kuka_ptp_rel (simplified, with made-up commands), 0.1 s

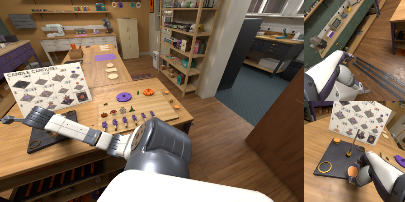R joints 31 23 -5 97 -4 -97 66, 625 -394 80, 25 10 -96, 43 -90 2, 21, tips 15 22 125, 15 69 125, 7 45 63, -10 43 56, -22 42 51. L joints 58 55 -31 112 58 -97 35, 555 313 248, 0 0 -100, -100 0 0, 96, tips 15 12 123, 21 -106 124, 4 -106 125, -13 -107 122, -28 -104 102. Torso joints 712. Base. Head -81 37. Camera 64 -86 577, 13 -78 -61, -99 -16 0

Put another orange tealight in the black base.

R: PTP_REL {A1 3.03, A2 -1.42, A3 -2.24, A4 -4.82, A5 -0.80, A6 1.63, A7 1.47}
R: GRIP(5.5)
L: PTP_REL {A1 0.09, A2 -0.04, A3 -0.01, A4 0.00, A5 0.01, A6 -0.09, A7 0.02}
